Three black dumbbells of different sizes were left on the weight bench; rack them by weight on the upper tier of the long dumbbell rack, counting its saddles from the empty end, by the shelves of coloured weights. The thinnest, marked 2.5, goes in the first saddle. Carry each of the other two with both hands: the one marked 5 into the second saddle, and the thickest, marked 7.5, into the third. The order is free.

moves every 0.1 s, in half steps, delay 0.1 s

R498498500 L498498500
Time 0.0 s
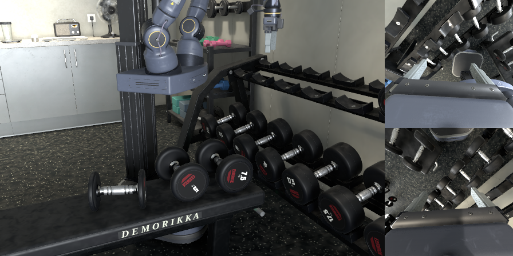C518 R578539614500600500536500593110e506450610 L596515717500600500464500407110e522443739

R494502497 L492502495
R491506493500498502500 L485508486500498502500
R486514484502494504500 L473518473502494504500
R478522476501492506495 L460528462501492506495
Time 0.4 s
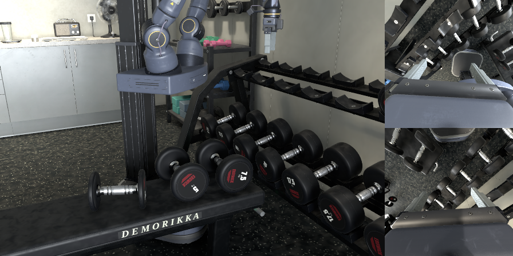C518 R577541612498600500534500594110e506451609 L593518714498600500465500406110e521443739

R469532467501490508500 L445540446501488508500
R464538462503486510497 L435550433501486510492
R458546455503484512500 L424560420503484512500
R457548451503484512500 L420562417503484514490
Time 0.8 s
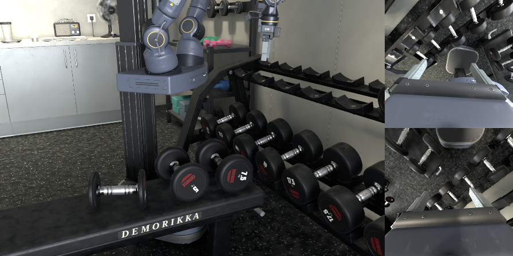C518 R570549605491600501525501597102e507452605 L580528701491600501475499403102e522443737

R455548451501484512500 L418562415501484514500
R455548453501484512495 L420562417501484512497
R453548453501484512500 L420564415501484512500
R451550451501484512497 L419566413501484512497
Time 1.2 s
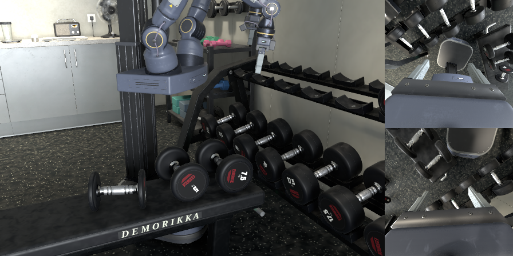C518 R561560594482598501513502599097e509455599 L564542683481598501487499401097e529444731

R453548451501484510500 L421564413501484510500
R453548453501486510497 L423562414501484510497
R453548453501486510500 L423564412499484510500
R453550453501486508497 L425564414499486508497
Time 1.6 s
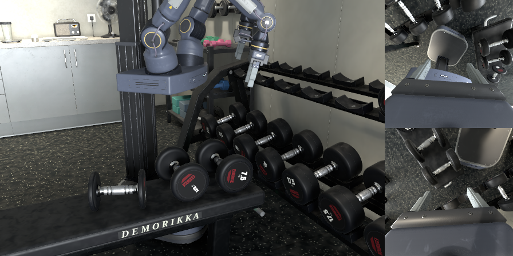C518 R551571584474597499502501600091e511459594 L547556664474596500498499400091e538447717

R451550451499486508500 L425566412499486506500
R449550452499486508497 L427564410497486506497
R449550452499486506500 L427566408497486506500
R449548452499486506497 L429566408497486506497
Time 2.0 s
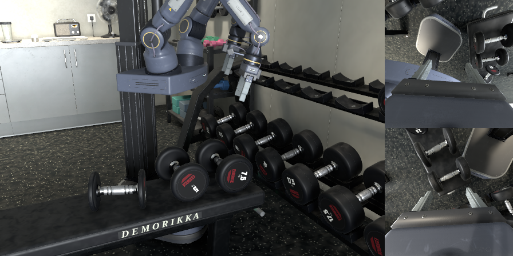C518 R541582573469595496491501600085e512464588 L531570645469595497508500400085e543453696

R448548454499486506500 L431564410497486506500
R446550454499486506497 L431566408497486506500
R447550452498488504500 L431566406497486506500
R447550452498488504500 L431566406497486506494
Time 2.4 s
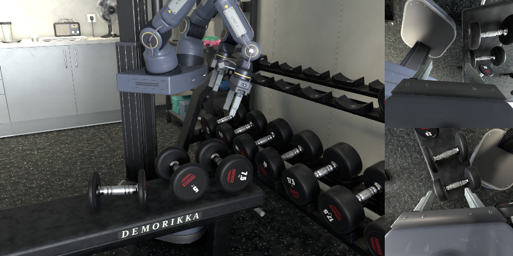C518 R530593563466594493481501598079e514469582 L516585626466594494519500402082e543465673

R446548454499486506500 L433564409498486504500
R444550454499486506495 L433566407498486504500
R443550452498486504500 L434568405496486504500
R445548452498488504497 L435566407496486504495
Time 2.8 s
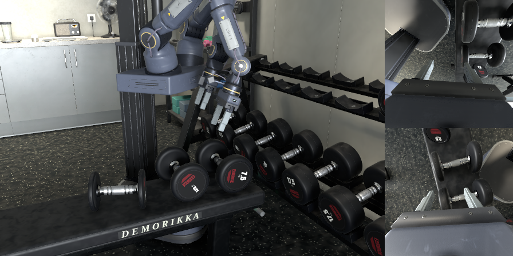C518 R518604553463592489472500596074e516476576 L502599606463593490528500404076e535479654

R446548456498488504500 L437564409498488504500
R446548456498488504500 L441562411498488504500e460586442
R452540461500488502500 L448554422496488504500e464576456
R461532468500490502500 L458544435496490504500
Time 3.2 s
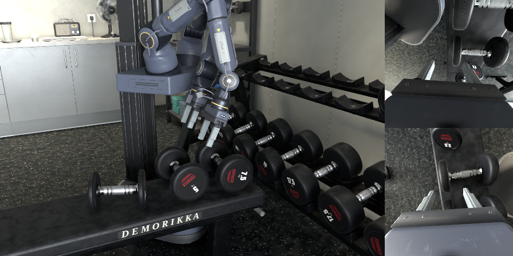C518 R507614543462591485463500593071e516485570 L489613588462591486537501407071e526496641

R470524479498494502500 L469532451498494502500
R481516486498496502497 L479520466498496502497
R487506493 L490510483
L496502496
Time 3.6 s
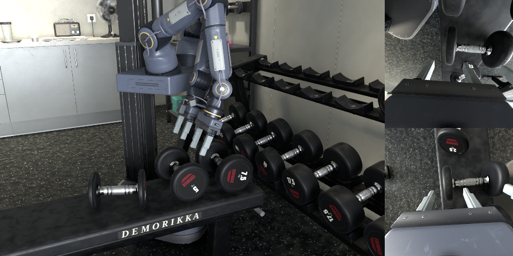C518 R502618539461591483460500592068e517489568 L484618581461591484540501408071e521504638

R500498502
hold
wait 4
R498496502
L498496502
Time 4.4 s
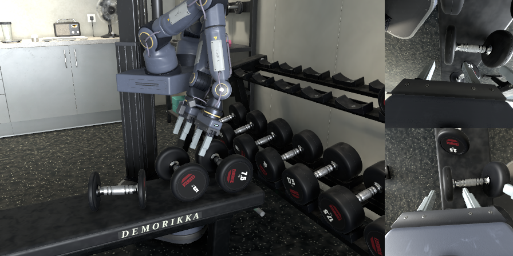C518 R502618539461591483460500592068e517489568 L484618580461591483540500408068e521504638

hold
hold
L500500502
R498504502 L498506502
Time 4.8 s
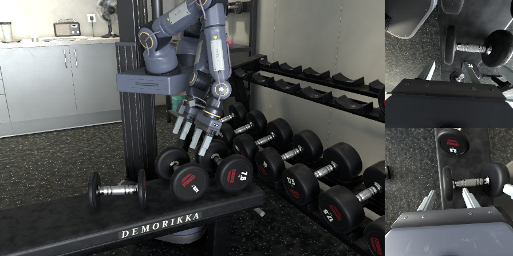C518 R502618539461591483460500592068e516489568 L484618580461591483540500408068e521504638

R494512499 L494514499
R488526497500498500500 L486526497
R483538494 L481538494500498500500
R479548494 L477548492
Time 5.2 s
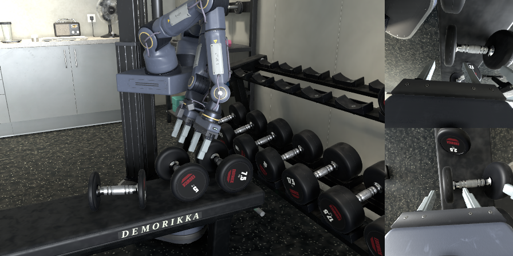C518 R500623538462591483459500591068e518494567 L482623579461591483540501409068e519509636

R475552491 L477552490
R477550492 L477550492
R481542492 L481542494
R484534494 L482536496
